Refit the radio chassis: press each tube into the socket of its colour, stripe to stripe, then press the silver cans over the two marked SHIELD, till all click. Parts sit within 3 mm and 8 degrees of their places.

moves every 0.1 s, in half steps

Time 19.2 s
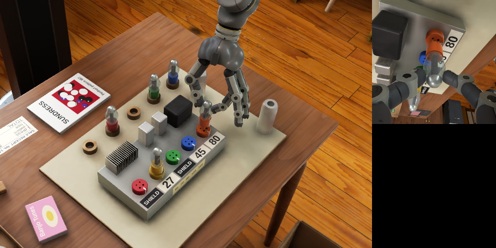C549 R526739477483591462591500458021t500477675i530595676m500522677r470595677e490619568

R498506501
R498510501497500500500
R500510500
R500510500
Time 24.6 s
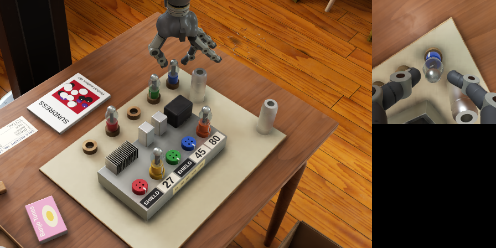C549 R505755533500600500597500525037t500469675i530625657m500529678r470622660e471596559

R500516500
R500506500t500511500m500490500r500503497
Rt500505498i500498502m500490496r500502498
Rt500515494i500493506m500473488r500499501
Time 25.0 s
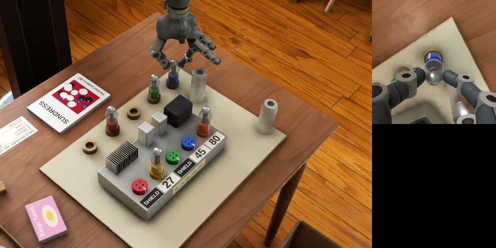C549 R505756533500600500597500525024t500475676i530624658m500522678r470621661e472597558

Rt500525488m500459477r500496504
Rt500526488i500492506m500460478r500493506
Rt500528487i500492506m500458477r500492506
R499490498i500492506r500492506
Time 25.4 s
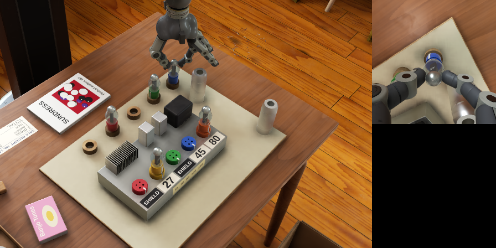C549 R505756533500600500597500525021t500476675i530614665m500521677r470613666e472598558

R499472498i500492505r500493505
R500448494500508500500t500527488i500492505
R502428487501522502500i500492505r500498501e471458534
R504422480501538502500i500492505
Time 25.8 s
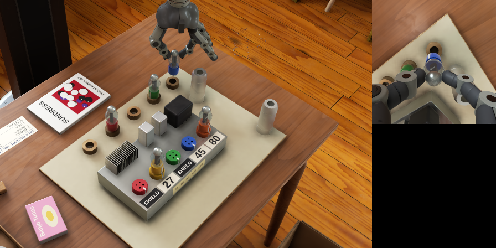C549 R506743531500600500599500513021t500476675i530605671m500521677r470607670e467591562

R506430479500552500500i500492504r500499501
R504438475500562500500r500496502
R505446472500566500500
R505454469501566502500i500496502r500498501
